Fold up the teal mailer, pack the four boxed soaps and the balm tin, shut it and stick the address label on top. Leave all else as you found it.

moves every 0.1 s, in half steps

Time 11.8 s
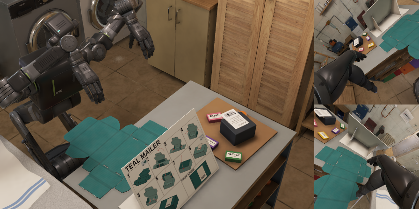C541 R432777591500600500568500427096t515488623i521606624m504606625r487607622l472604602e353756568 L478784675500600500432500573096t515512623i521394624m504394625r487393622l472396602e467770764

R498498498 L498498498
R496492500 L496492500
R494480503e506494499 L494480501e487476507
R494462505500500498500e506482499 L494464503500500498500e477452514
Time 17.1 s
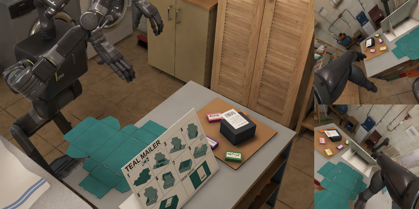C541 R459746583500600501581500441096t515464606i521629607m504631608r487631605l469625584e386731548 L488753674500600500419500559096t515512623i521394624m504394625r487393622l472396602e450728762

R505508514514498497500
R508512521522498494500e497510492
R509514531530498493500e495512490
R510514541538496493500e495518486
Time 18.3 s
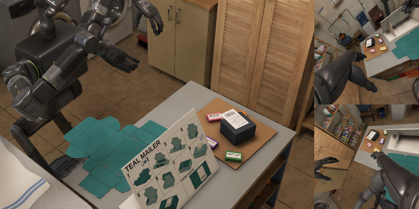C541 R462742619510541591579552468096t515464606i521629607m504631608r487631605l469625583e384747540 L488753674500600500419500559096t515512623i521394624m504394625r487393622l472396602e450727762

R489428539610512521500e484554477
R492414519615514526500e482558477
R494408495619514534500e482558479
R497410466624514541500e474560480
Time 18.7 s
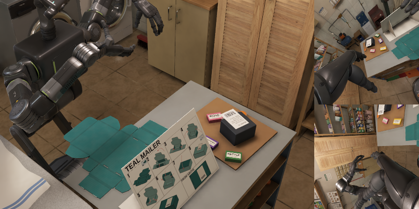C541 R461723622518468593564575513096t515464606i521629607m504631608r487631605l469625583e380757535 L488754674500600500419500559096t515512623i521394624m504394625r487393622l472396602e450727762

R505414437626512545500e472558482
R510424411631510551500e471558484
R518444386631508553500
R525466367631506555500
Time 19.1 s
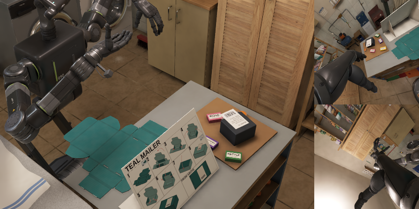C541 R465708602545419537542556572096t515464606i521629607m504631608r487631605l469625583e375768532 L488753674500600500419500559096t515512623i521394624m504394625r487393622l472396602e450728761

R527496353633506555500
R529528345633506555500
R527560345633506555500
R521588354631508551500
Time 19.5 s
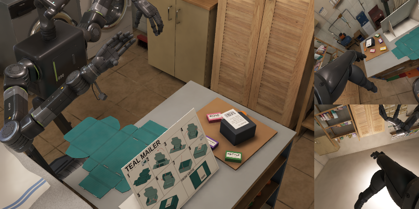C541 R472715569575442467535491593096t515464606i521629607m504631608r487631605l469625583e367778531 L488753674500600500419500559096t515512623i521394624m504394625r487393622l472396602e450728761

R512612362629510549500e460544499
R501636377625514547500
R489650395620518546500
R475662416614522544500
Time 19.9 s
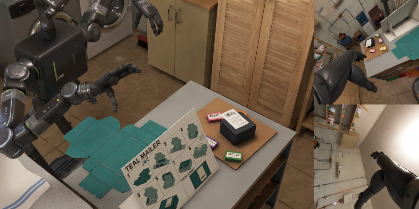C541 R473745545578512438555439557096t515464606i521629607m504631608r487631605l469625583e359787531 L488753674500600500419500559096t515512623i521394624m504394625r487393622l472396602e450727762

R462660435606526543500e460526503
R451660450600532542500e458520502
R441650463590534540500
R432638476580536537500
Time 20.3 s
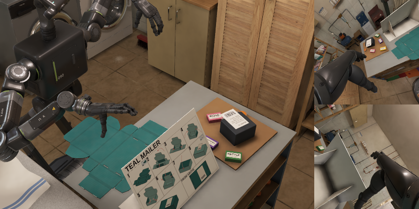C541 R462779536554569452579438500096t515464606i521629607m504631608r487631605l469625583e351792531 L488753674500600500419500559096t515512623i521394624m504394625r487393622l472396602e450728762

R425624486569536536500
R421612497561536537500
R424598503553534536500
R428582508545532532500
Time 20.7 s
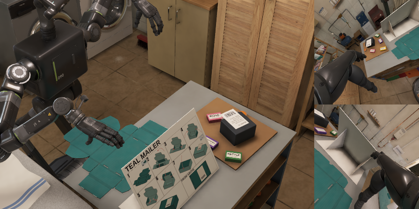C541 R445802537525594477585467459096t515464606i521629607m504631608r487631605l469625583e344794532 L488753674500600500419500559096t515512623i521394624m504394625r487393622l472396602e450727762

R433570510539530529500
R437556512530526525500e482508506
R445546511526522524500e484508503
R453536510520518520500e490506503
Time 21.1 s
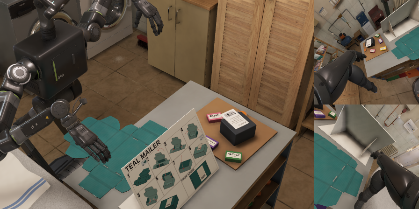C541 R432813540507600495580491440096t515464606i521629607m504631608r487631605l469625583e339795533 L488753674500600500419500559096t515512623i521394624m504394625r487393622l472396602e450727762

R464526507513514515500
R476516506509508509500
R488506503506504505500
R496502500502502504500
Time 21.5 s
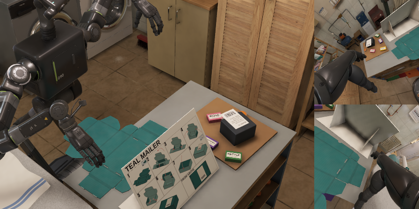C541 R427816541500600500577500436096t515464606i521629607m504631608r487631605l469625583e338795533 L488753674500600500419500559096t515512623i521394624m504394625r487393622l472396602e450728762

hold
hold
R502498500
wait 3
R502498500
hold
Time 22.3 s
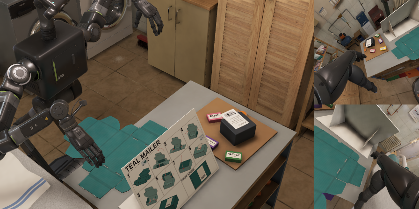C541 R428816541500600500576500436096t515464606i521629607m504631608r487631605l469625583e338795533 L488753674500600500419500559096t515512623i521394624m504394625r487393622l472396602e450728762

hold
hold
R511536491t500504504i500496504m500495504r500495504l501496504
R521574482t500502502i500499501m500498501
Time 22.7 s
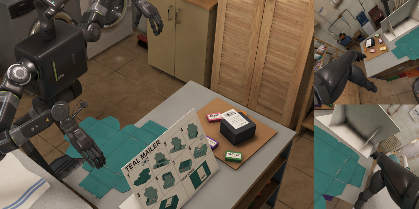C541 R429820540500600500577500436096t515466608i521628609m504628610r487628607l470622587e338796533 L488753674500600500419500559096t515512623i521394624m504394625r487393622l472396602e450728762

R526598478t500508506i500495503m500497501
R526598476t500502502i500498502m500498502l500501499
R526596478500500498500t500505503i500496503m500498502
R524590480t500498499i500500501m500499501
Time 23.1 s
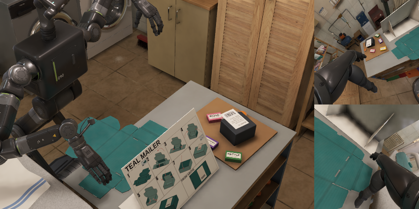C541 R434840536500600500577500436096t515470612i521624612m504626612r487626609l471621588e338803536 L488753674500600500419500559096t515512623i521394624m504394625r487393622l472396602e450728762

R517558488t500503502i500498501m500499500
R508524495t500510506i500494503m500496502
Rt500498499i500501499m500500501
Rm500501500
